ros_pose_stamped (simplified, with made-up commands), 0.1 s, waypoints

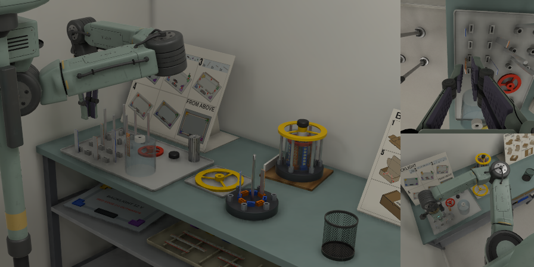R 563 169 146, 0 -1 -100, 100 6 0, 13. Camera -604 -1301 827, 70 61 -37, 67 -75 2
pose: {position: {x: 0.5626, y: 0.1694, z: 0.1458}, orientation: {x: 0.686, y: 0.728, z: -0.002, w: 0.005}}
gripper: {position: 0.0130}

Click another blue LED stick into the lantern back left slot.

pose: {position: {x: 0.5584, y: 0.2094, z: 0.1448}, orientation: {x: 0.673, y: 0.740, z: 0.000, w: 0.001}}
